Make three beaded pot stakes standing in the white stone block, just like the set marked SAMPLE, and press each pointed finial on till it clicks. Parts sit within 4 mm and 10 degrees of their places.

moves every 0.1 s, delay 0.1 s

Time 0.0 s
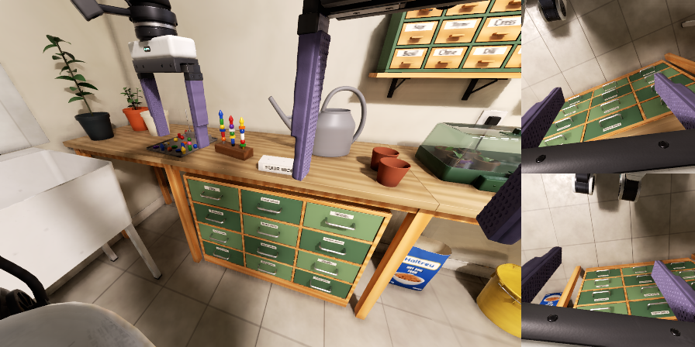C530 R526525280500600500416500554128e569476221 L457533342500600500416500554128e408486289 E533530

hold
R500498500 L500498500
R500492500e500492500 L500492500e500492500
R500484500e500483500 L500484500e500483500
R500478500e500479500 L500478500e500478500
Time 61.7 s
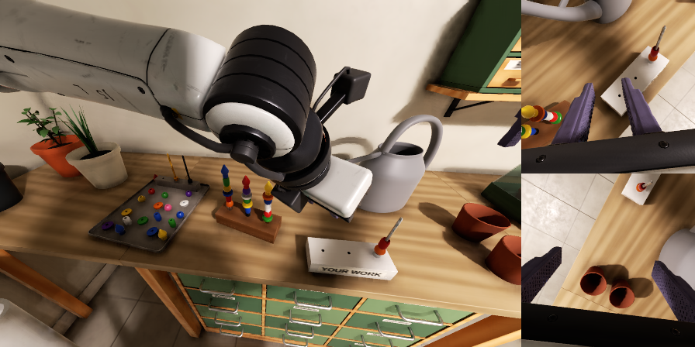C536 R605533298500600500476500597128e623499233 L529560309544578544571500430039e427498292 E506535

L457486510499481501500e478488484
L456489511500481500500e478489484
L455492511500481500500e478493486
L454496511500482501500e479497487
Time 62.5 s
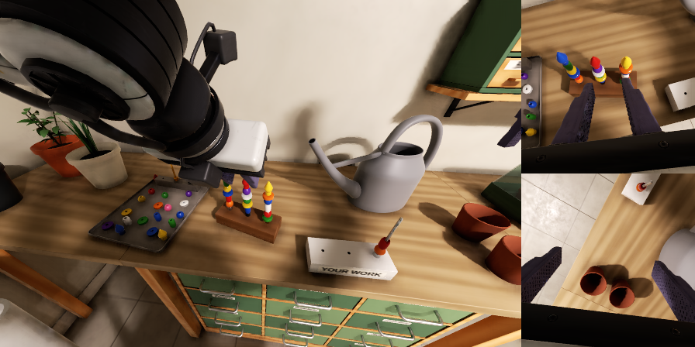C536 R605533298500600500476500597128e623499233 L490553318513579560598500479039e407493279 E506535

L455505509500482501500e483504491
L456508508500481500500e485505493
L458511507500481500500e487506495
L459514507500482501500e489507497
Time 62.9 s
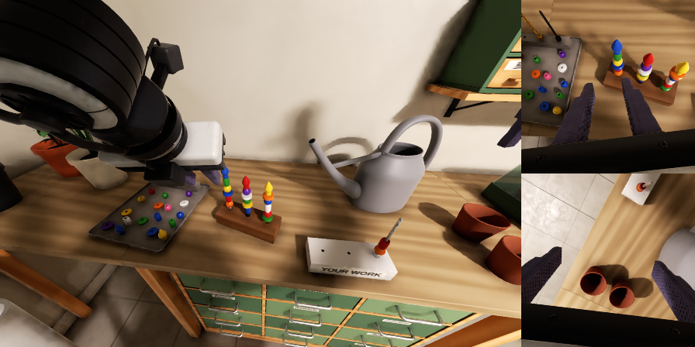C536 R605533298500600500476500597128e623499233 L470556322496579562600499507039e398496275 E506535

L461517507500482501500e491508498
L463520506500481500500e493509500
L464523506500481501500e494509503
L465526506500482501500e495511505
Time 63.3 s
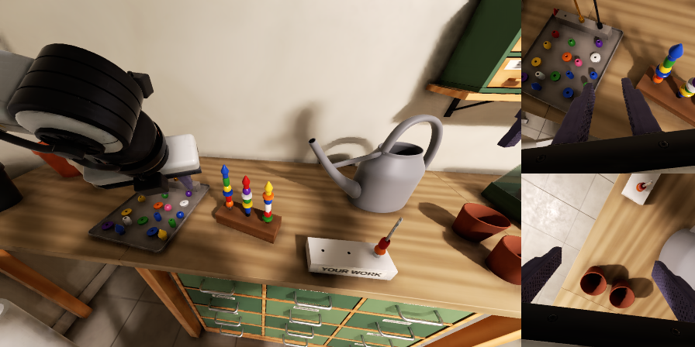C536 R606533298500600500476500597128e623499233 L453564325479579558594499535039e394500274 E506535

L466528505500482500500e495513506
L468531504500482500500e497513507
L469533503500482500500e499513508
L470534503500482500500
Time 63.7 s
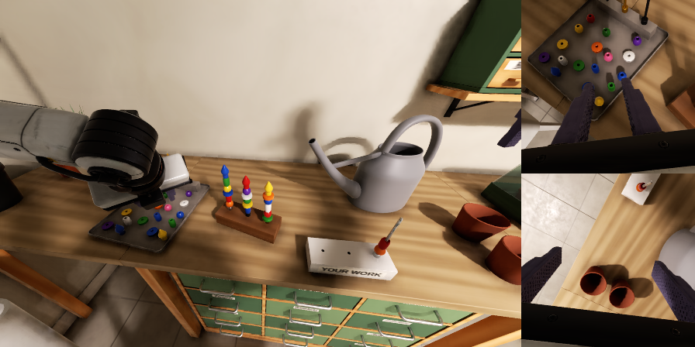C536 R605533298500600500476500597128e623499233 L438578327464579550581500559039e391505276 E506535

L471534503500482500500
L474531503500484501500
L478526502500487501500
L484518501500490500500
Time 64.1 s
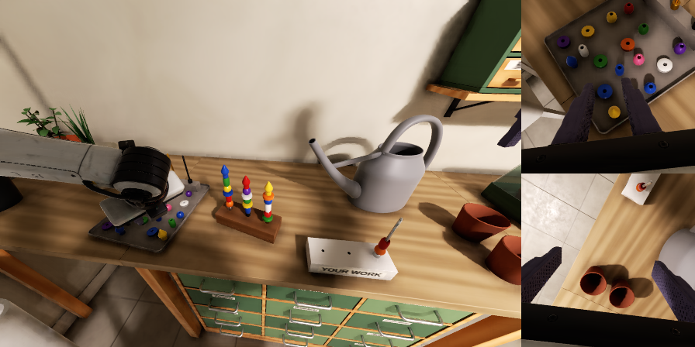C536 R605533298500600500476500597128e623499233 L425592328452579539563500578039e391512280 E506535

L490511501500494500500
L495506500500497500500
L499502500
hold
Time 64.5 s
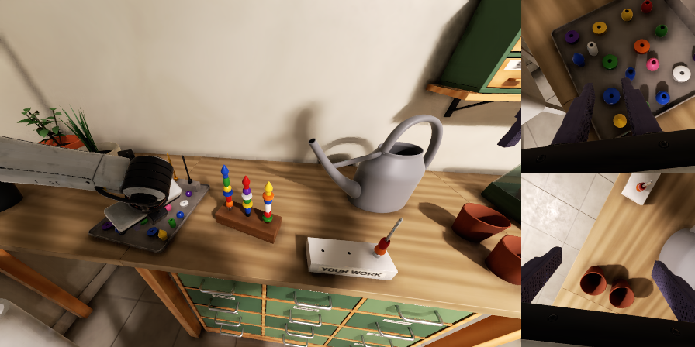C536 R605533298500600500476500597128e623499233 L421596329449579534556500583039e390515282 E506535

hold
L497507503
L494516506
L495523505e495517504
L498525501e498519506
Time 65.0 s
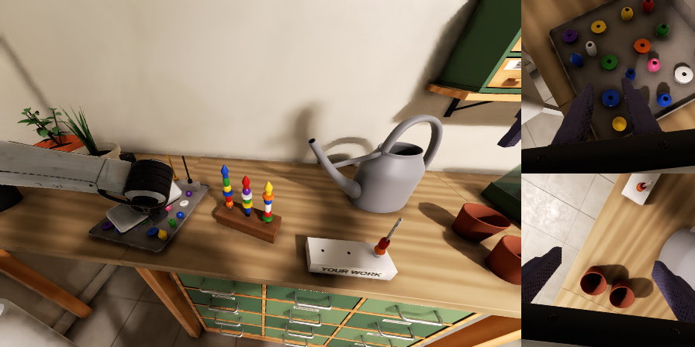C536 R605533298500600500476500597128e623499233 L420600330449579534556500583039e390517282 E506535

L500520500e499514505
L501513500e498511503
L500506500
hold
